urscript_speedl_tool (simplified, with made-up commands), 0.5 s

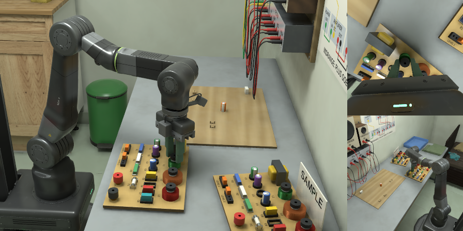R 9 686 1094, 0 100 0, 64 0 -77, 31. Base. Camera 735, 0 46 89, 100 -1 0

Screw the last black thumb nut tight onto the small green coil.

speedl(in_tool([0.000, 0.001, 0.000, 0.01, 0.01, -2.22]), a=5)
rq_move(184)
set_base([0.000, 0.000, 0.000])
